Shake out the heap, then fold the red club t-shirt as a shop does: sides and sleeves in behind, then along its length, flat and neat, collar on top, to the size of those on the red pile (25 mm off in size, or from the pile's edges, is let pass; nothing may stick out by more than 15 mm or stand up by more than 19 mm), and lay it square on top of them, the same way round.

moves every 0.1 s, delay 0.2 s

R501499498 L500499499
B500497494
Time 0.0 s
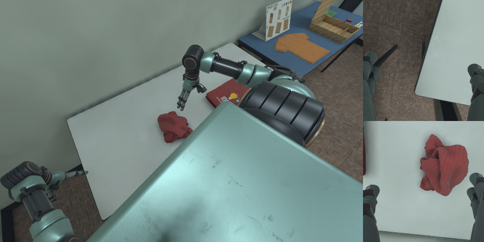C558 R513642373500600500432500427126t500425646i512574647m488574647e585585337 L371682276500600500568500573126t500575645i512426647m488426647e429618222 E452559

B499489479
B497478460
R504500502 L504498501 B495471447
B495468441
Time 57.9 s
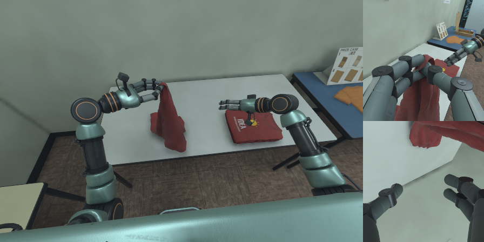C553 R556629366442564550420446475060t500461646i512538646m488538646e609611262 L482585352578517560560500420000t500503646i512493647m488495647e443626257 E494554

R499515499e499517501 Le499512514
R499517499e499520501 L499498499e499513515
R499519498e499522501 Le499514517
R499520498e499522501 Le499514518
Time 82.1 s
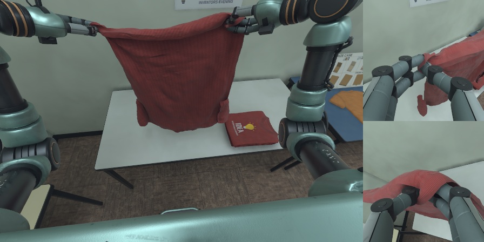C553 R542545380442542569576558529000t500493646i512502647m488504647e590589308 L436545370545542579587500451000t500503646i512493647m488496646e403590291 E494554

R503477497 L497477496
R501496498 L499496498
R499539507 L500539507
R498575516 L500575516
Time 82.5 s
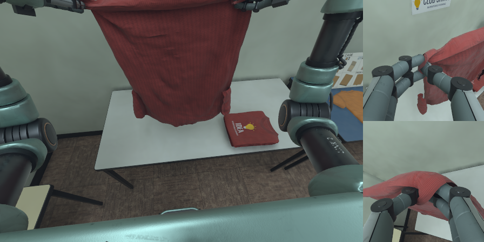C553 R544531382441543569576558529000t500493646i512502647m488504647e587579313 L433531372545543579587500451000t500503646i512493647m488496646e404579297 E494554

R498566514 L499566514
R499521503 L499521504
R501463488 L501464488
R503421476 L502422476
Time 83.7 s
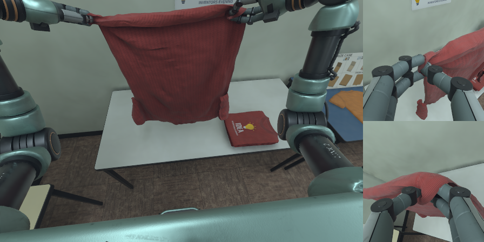C553 R543545386442543569576558528000t500493646i512502647m488504647e589589308 L433545376545543579587500451000t500503646i512493647m488496646e404589292 E494554

R503424475 L502425475
R503411473 L502410473
R502445483 L501444483
R500493497 L501493497
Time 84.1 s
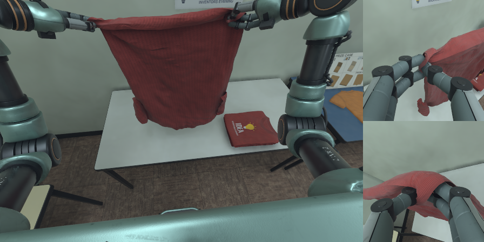C553 R544539383441542569576558529000t500493646i512502647m488504647e589586310 L433539373545542579587501451000t500503646i512493647m488496646e403586293 E494554

R500547511 L498548510
R500580517 L496581517
R501566512 L497566511
R501527502 L499526502
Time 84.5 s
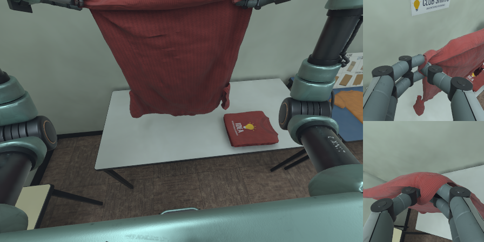C553 R544533382442543569576558529000t500493646i512502647m488504647e588581313 L433533372544542579587500451000t500503646i512493647m488496646e403582296 E494554

L500501496
L500498496
hold
hold
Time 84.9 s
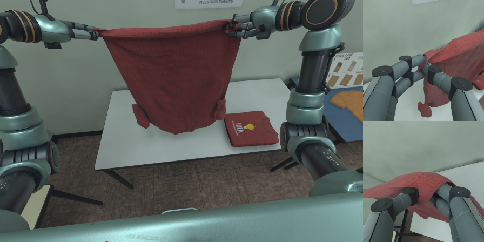C553 R544551385441542569576558529000t500493646i512502647m488504647e591593304 L433551375545542579587500451000t500503646i512493647m488496646e402593287 E494554

hold
hold
hold
R501497497
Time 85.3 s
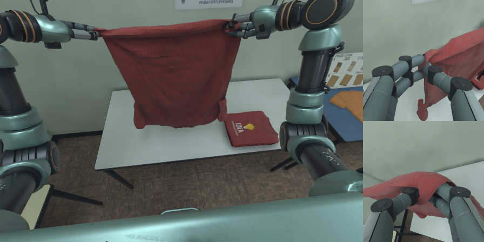C553 R544551385442543569576558529000t500493646i512502647m488504647e591593304 L433551375545542579587500451000t500503646i512493647m488496646e402593287 E494554

hold
hold
hold
hold
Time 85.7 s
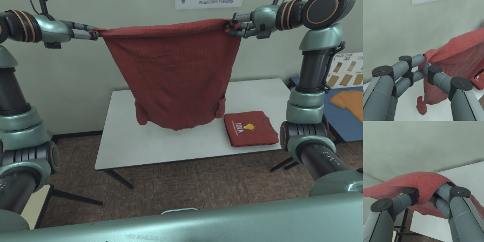C553 R544550385441542569576558529000t500493646i512502647m488504647e591593304 L433550375545542579587500451000t500503646i512493647m488496646e402593287 E494554

R500499498
hold
hold
hold
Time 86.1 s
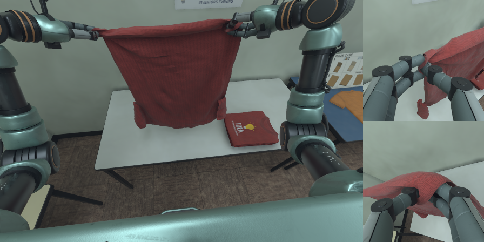C553 R544550385441542569576558529000t500493646i512502647m488504647e591593304 L433551375545542579587500451000t500503646i512493647m488496646e402593287 E494554

hold
hold
hold
hold
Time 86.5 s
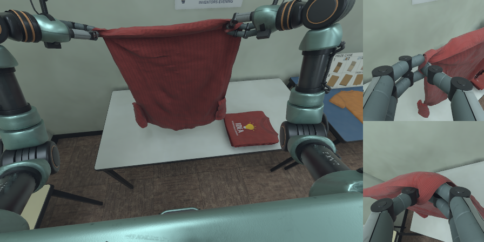C553 R544550385441542569576558529000t500493646i512502647m488504647e591593304 L433550375545542579587500451000t500503646i512493647m488496646e402593287 E494554

hold
hold
hold
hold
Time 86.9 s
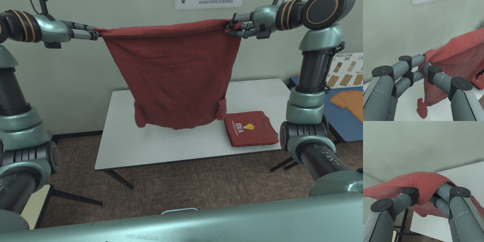C553 R544550385441543569576558529000t500493646i512502647m488504647e591593304 L433550375545542579587500451000t500503646i512493647m488496646e402593287 E494554

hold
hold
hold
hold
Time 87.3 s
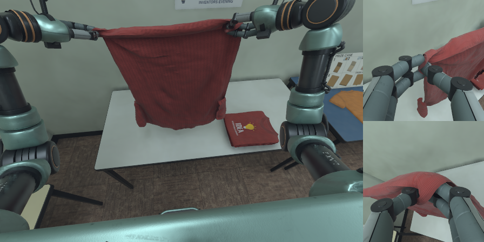C553 R544550385441542569576558529000t500493646i512502647m488504647e591593304 L433550375545542579587500451000t500503646i512493647m488496646e402593287 E494554

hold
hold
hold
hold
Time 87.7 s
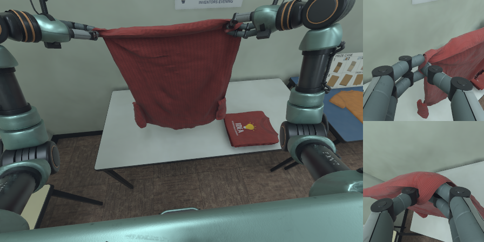C553 R544550385441542569576558529000t500493646i512502647m488504647e591593304 L433550375545542579587500451000t500503646i512493647m488496646e402593287 E494554

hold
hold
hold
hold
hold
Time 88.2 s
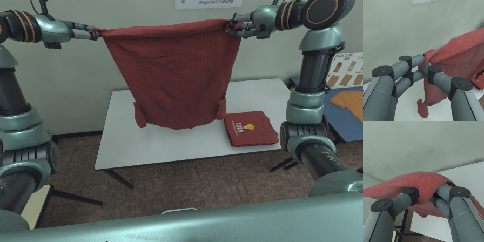C553 R544550385441542569576558529000t500493646i512502647m488504647e591593304 L433550375545542579587500451000t500503646i512493647m488496646e402593287 E494554

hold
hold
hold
R503500502500501501500 L508500490498502498500
R507502506 L516502482497503495500
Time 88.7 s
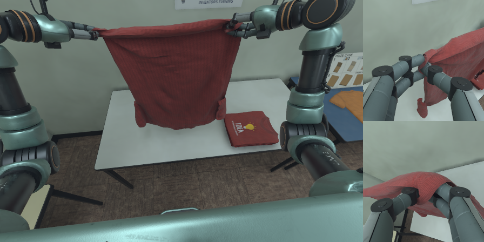C553 R544550385441542569576558529000t500493646i512502647m488504647e591593304 L433550375545542579587500451000t500503646i512493647m488496646e402593287 E494554

R509503508501502502500 L520502479496504494500
R509503507 L520502479496505494500
R508502507501502502500 L520502479496505494500
R507503508 L519503478496504494500
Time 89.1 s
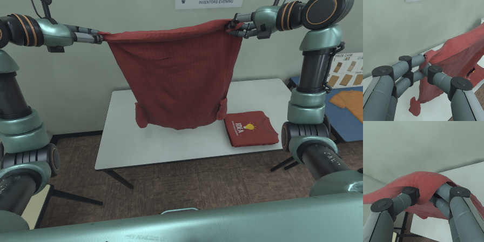C553 R546551387442541570576559528000t500493646i512502647m488504647e593593303 L438551369550543576585494448000t500503646i512493647m488496646e402595286 E494554

R506503508500502502500 L519503479496504495500
R507503507 L519503479496505495500
R508503508500502502500 L519503479496505494500
R508503508 L520502478496505494500
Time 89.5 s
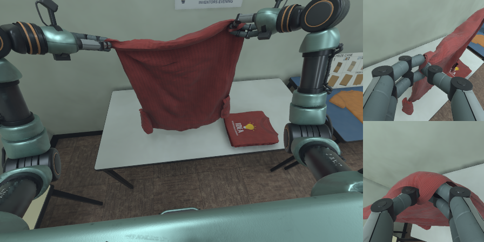C553 R549553391442540572575561526000t500493646i512502647m488504647e594593303 L446553361557543570581484443000t500503645i512493647m488496646e402597284 E494554

R507502507501502501500 L519502479497504494500
R507502507501502501500 L520503479496504494500
R507503508501502502500 L519502479496505494500
R508503508500502502500 L519502479496505494500
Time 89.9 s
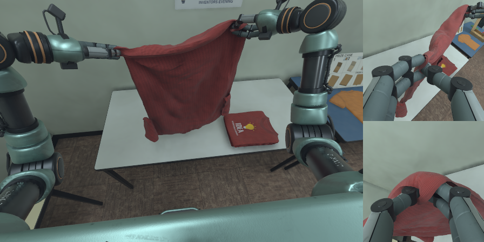C553 R552554395443539572574562525000t500493646i512502647m488504647e595593302 L454554354564542564576476440000t500503645i512493647m488496646e403601281 E494554

R507503508500502502500 L519503479496505494500t500470479
R507502507501502502500 L519503479496504494500
R507502507 L519503479496504494500
R507502508500502501500 L520502478496505494500
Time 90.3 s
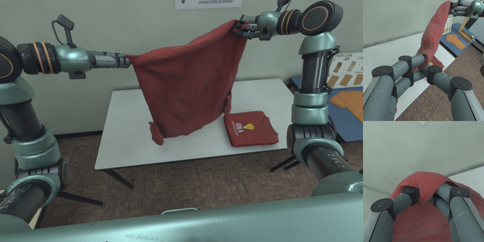C553 R555556399444537574573564523000t500493646i512502647m488504647e595593302 L462556346572539558570466437000t500503645i512493647m488497646e406604280 E494554

R507502508500502502500 L520502479497505494500
R506503507501502502500 L518503481497504495500
R504502504 L511502487497503497500
R502499500
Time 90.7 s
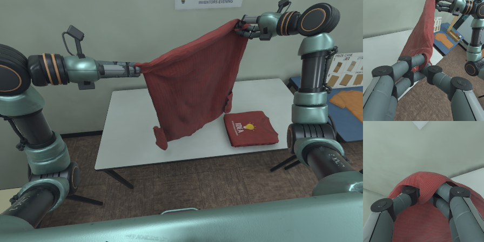C553 R558557403445535576572566522000t500493646i512502647m488504647e595593302 L471557336579535550561456434000t500503645i512493647m488497646e412609278 E494554

hold
L498499498
hold
hold
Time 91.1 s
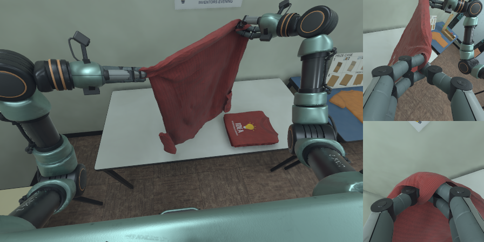C553 R559558405445534577572566522000t500493646i512502647m488504647e596593302 L474558333581535547559453434000t500502645i512493647m488497646e415611278 E494554

L499499497
R499499498
hold
hold
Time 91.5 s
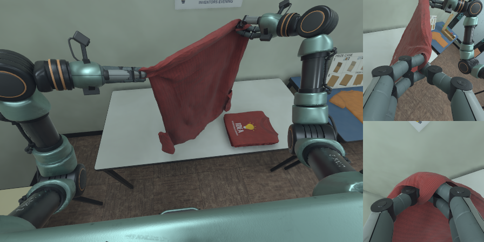C553 R559558405445534577572566522000t500493646i512502647m488504647e596593302 L474558333581535547559453434000t500502645i512493647m488497646e415611277 E494554

hold
hold
B500498501
B500494504
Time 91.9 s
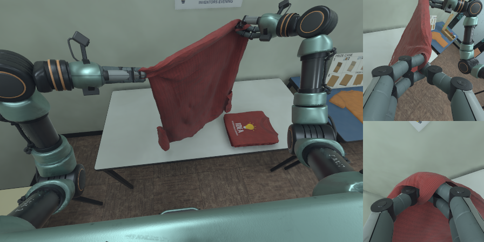C553 R559558404445534577572566522000t500493646i512502647m488504647e596593302 L474558333581535547559453434000t500502645i512493647m488497646e415611277 E494554

B499487509
B499480513
B499474517
B500469521
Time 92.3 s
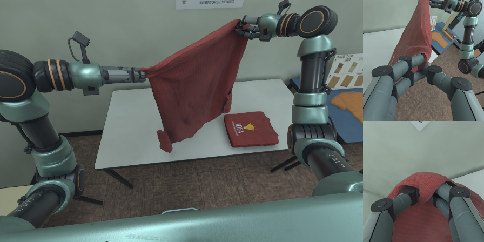C553 R559558404446534577572566522000t500493646i512502647m488504647e597593302 L474558333581535547558453434000t500502645i512493647m488497646e416611277 E494554

R504499499 B500463526
B500458529
B500453533
B500448536
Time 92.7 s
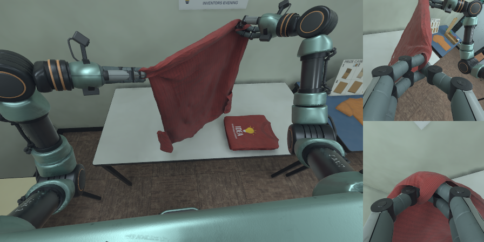C553 R559558405446534577572566522000t500493646i512502647m488504647e596593302 L474558333581535547559453434000t500503645i512493647m488497646e415611278 E494554

B500443539
B500439541
B500436544
B501432547
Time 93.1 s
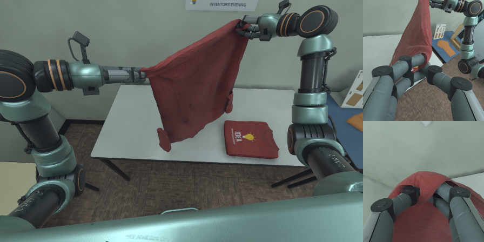C553 R559558405446534577572566522000t500493646i512502647m488504647e596593302 L474558333581535547558453434000t500503645i512493647m488497646e415611277 E494554

B501429549
B501428550
B501425552
B501425552
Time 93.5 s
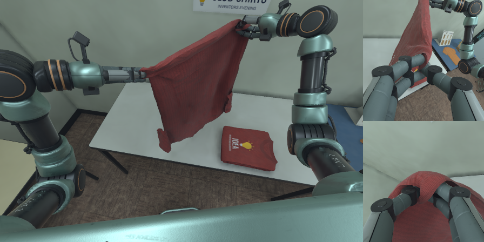C553 R559558405446534577572566522000t500493646i512502647m488504647e596593302 L474558333581535547559453434000t500503645i512493647m488497646e415611278 E494554

B501423552
B501422553
B501423553
B501424553
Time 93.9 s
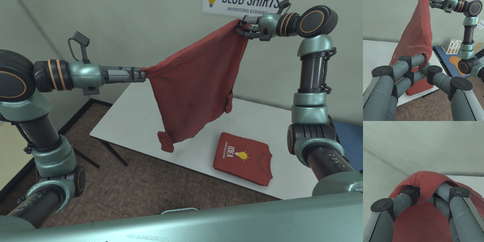C553 R559558405446534577572566522000t500493646i512502647m488504647e598593304 L474558333581535547558453434000t500503645i512493647m488497646e418611276 E494554

B501425552
B501425552
B501429549
B501431547
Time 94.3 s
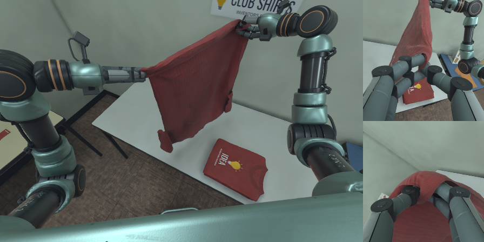C553 R559558405445534577572566522000t500493646i512502647m488504647e595593302 L474558333581535547559453434000t500503645i512493647m488497646e414611278 E494554

B500435545
B500438543
B500441541
B500446537
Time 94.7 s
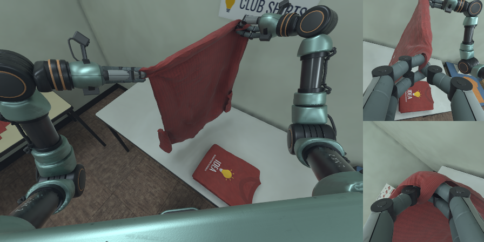C553 R559558405445534577571567522000t500493646i512502647m488504647e595593302 L474558333581535547559453434000t500503645i512493647m488497646e414611277 E494554

B500451534
B500457530
B500461527
B499466523
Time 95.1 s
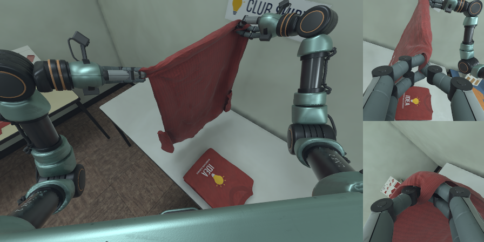C553 R559558405445534577571567522000t500493646i512502647m488504647e595593302 L474558333581535547559453434000t500503645i512493647m488498646e414611277 E494554

B499472519
B499478515
B500485511
B500491506
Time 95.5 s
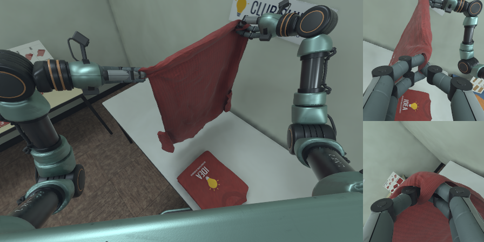C553 R559558404445534577572567522000t500493646i512502647m488504647e595593301 L474558333581535547559453434000t500503645i512493647m488498646e414611277 E494554

hold
hold
hold
hold
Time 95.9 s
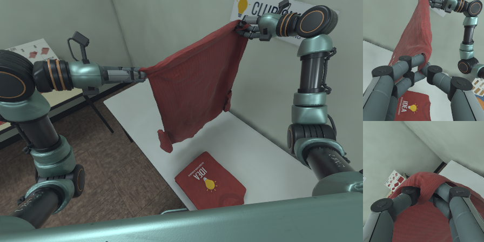C553 R559558405445534577572566522000t500493646i512502647m488504647e595593302 L474558333581535547559453434000t500503645i512493647m488498646e413611277 E494554

hold
hold
hold
hold
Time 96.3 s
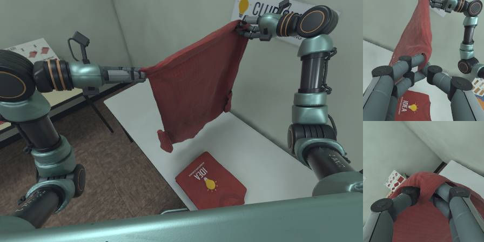C553 R559558404446534577572566522000t500493646i512502647m488504647e596593302 L474558333581535547558453434000t500503645i512493647m488498646e415611277 E494554

hold
hold
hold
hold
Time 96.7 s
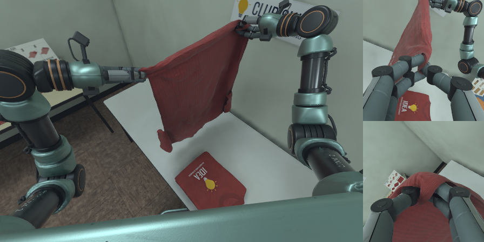C553 R559558404446534577572566522000t500493646i512502647m488504647e596593301 L474558333581535547559453434000t500503645i512493647m488498646e414611277 E494554

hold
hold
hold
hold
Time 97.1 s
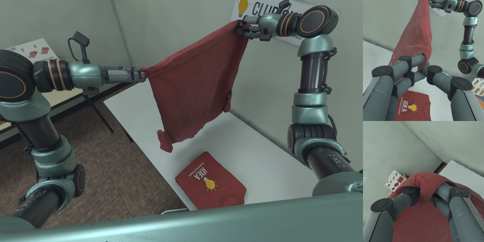C553 R559558404446534577572566522000t500493646i512502647m488504647e596593302 L474558333581535547558453434000t500503645i512493647m488498646e415611277 E494554

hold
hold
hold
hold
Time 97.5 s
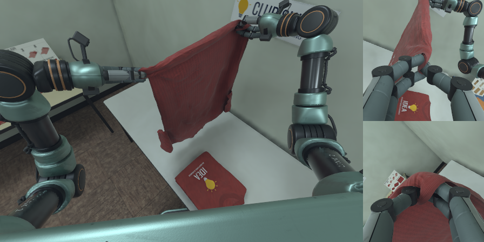C553 R559558404446534577572566522000t500493646i512502647m488504647e596593302 L474558333581535547558453434000t500503645i512493647m488498646e415611277 E494554

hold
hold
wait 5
R500512499 L500512498497498499500
R499524500 L501525498495497498500
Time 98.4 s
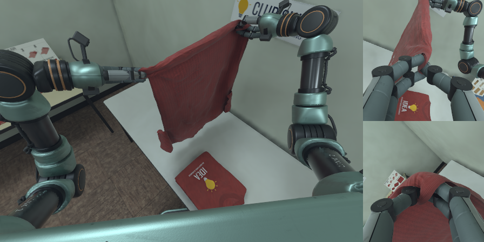C553 R559558404445534577572566522000t500493646i512502647m488504647e596593302 L474558333581535547558453434000t500503645i512493647m488498646e415611277 E494554

R499532501500499500500 L501532498493496497500
R500530501 L501530498493496497500
R500531501 L501531498493496498500
R498531502499500500500 L500531499493496498500
